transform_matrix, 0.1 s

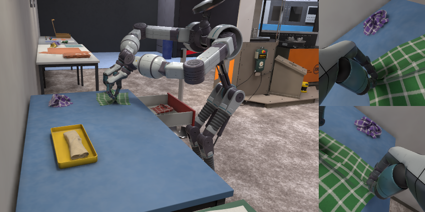R 786 -129 905, 2 -1 -100, 100 2 2, 0, tips 20 58 150, 29 68 155, 6 60 152. L 809 87 903, 0 1 -100, -100 -3 0, 0, tips 22 -51 152, 32 -66 154, 5 -65 153. Base. Camera 1183 1773 1433, -36 -87 -33, -93 37 4
right matrix: -0.024 1.000 0.018 0.786 1.000 0.024 -0.012 -0.129 -0.012 0.018 -1.000 0.905; gripper: 0.000; thumb: 0.020 0.058 0.150; index: 0.029 0.068 0.155; middle: 0.006 0.060 0.152
left matrix: 0.030 -1.000 0.005 0.809 -1.000 -0.030 0.007 0.087 -0.007 -0.005 -1.000 0.903; gripper: 0.000; thumb: 0.022 -0.051 0.152; index: 0.032 -0.066 0.154; middle: 0.005 -0.065 0.153
base: 0.000 0.000 0.000

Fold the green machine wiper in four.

right matrix: -0.015 1.000 0.018 0.788 1.000 0.015 -0.012 -0.130 -0.012 0.018 -1.000 0.918; thumb: 0.024 0.077 0.141; index: 0.029 0.047 0.146; middle: 0.006 0.056 0.149
left matrix: 0.021 -1.000 0.005 0.808 -1.000 -0.021 0.007 0.088 -0.007 -0.005 -1.000 0.916; thumb: 0.025 -0.076 0.140; index: 0.029 -0.049 0.146; middle: 0.006 -0.058 0.149
